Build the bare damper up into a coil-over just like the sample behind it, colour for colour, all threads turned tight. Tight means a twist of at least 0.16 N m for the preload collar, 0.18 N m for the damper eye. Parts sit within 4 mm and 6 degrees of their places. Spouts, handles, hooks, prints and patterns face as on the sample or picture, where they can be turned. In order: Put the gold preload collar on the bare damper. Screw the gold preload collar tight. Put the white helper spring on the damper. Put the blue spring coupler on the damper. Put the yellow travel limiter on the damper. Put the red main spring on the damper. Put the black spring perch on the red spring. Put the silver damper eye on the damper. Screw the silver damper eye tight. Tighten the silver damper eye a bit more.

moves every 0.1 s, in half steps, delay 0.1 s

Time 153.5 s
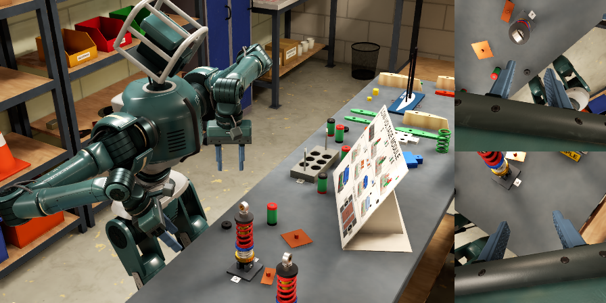C529 R463721532552585511521500402066e363696541 L498688566500600500400500494044e516641638

L508518494500434500500
L518536489500462500500
L529558482502470501500
L535570477500466500490
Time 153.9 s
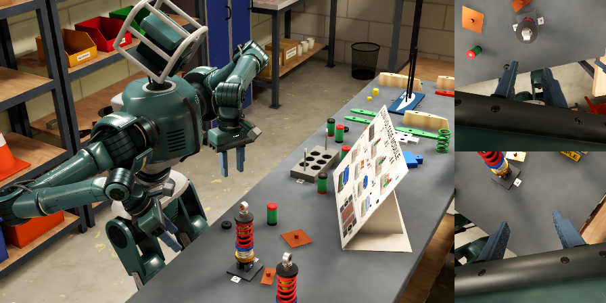C529 R463721532552585511521500402066e363696541 L500692565500600500415500447036e515640638

L528582479500464500500
L519582487500468500500
L511570493500480500500
L505552497
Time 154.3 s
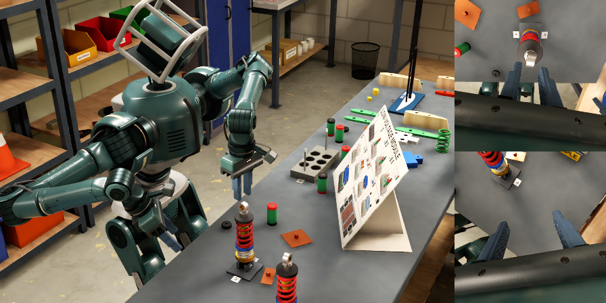C529 R463721532552585511521500402066e363696541 L507710561500600501433500426026e518648634

L500530500
hold
hold
L500500500500500500483
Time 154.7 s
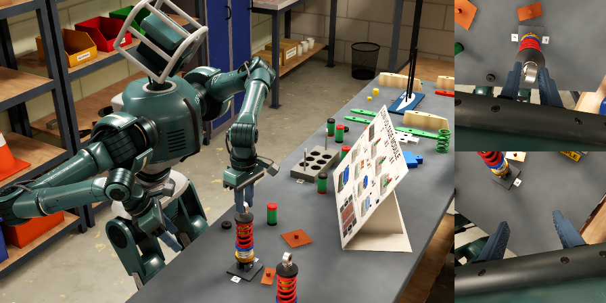C529 R463721532552585511521500402066e363696541 L507716561500600500434500425026e519650633

hold
hold
hold
L501498503500504500500
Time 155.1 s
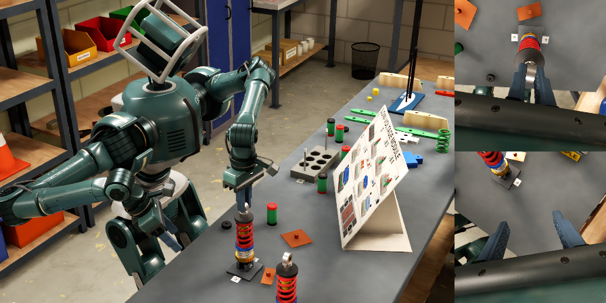C529 R463721532552585512521500402066e363696541 L507716561500600500433500425014e519650633

L501498503500526500495
L501498503500550500500
L501498503500564500500
L501498503500568500500
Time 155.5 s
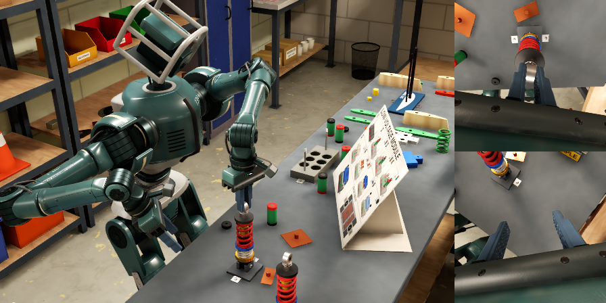C529 R463721532552585512521500402066e363696541 L507716561500600500422500437013e519651633

L501498503500568500500
L501498503500564500500
L501498503500542500500
L503498503500520500500
